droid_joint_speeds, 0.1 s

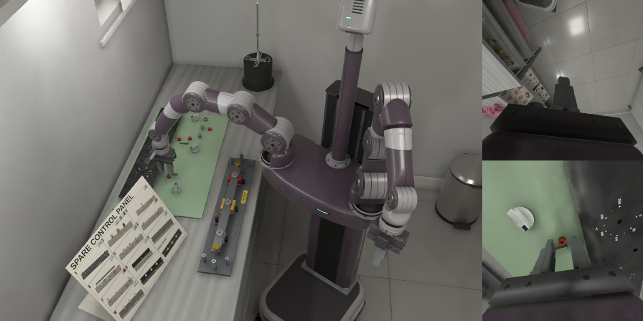R joints 69 53 19 72 0 36 92, 231 -631 869, -1 1 -100, 34 -94 -1, 32. L joints 38 -3 -7 139 12 42 -47, 288 330 1143, 22 0 -98, 0 100 0, 0. Torso joints 760. Base. Camera 1127 557 2309, -55 -47 -69, -63 78 -3

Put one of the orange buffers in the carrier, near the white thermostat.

[0.00, 0.13, 0.05, -0.05, 0.00, -0.13, 0.00, 0.66, 0.01, 0.00, 0.00, 0.00, 0.00, 0.00, -0.01, 1.00, 0.000, 0.000, 0.000, 0.00]
